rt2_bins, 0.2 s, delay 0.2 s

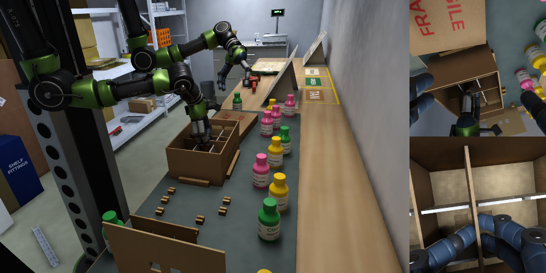R 461 7 96, 22 -13 -97, -3 -99 13, 0, tips 0 -8 143, 12 6 145, -12 6 145. L 504 232 230, 3 -54 -84, 93 -29 23, 91, tips 0 55 146, 12 -54 146, -12 -54 146. Base. Camera 734 -699 496, -33 83 -45, 94 33 -7

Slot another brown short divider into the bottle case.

0 128 128 127 128 128 128 255 128 128 128 128 128 128 128 128 128 128 128 128 128 128 128 70 128 128 128 128 128 128 128 128 128 128 128 128
